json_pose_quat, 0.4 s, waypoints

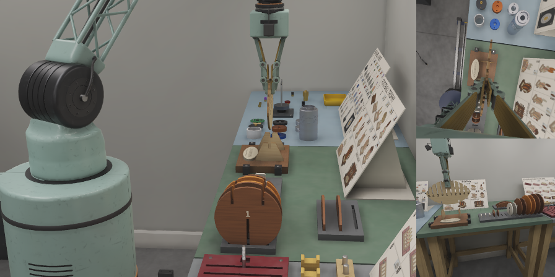R 719 -433 239, -2 0 -100, -1 -100 0, 5. Base. Camera -1321 -517 700, 95 13 -29, 13 -99 -3
{"arm": {"position": [0.719, -0.433, 0.239], "rotation": [0.000, 1.000, -0.007, -0.009], "gripper": 0.005}, "base": [0.000, 0.000, 0.000]}

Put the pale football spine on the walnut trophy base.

{"arm": {"position": [0.722, -0.432, 0.207], "rotation": [-0.001, 1.000, -0.007, 0.000], "gripper": 0.000}}
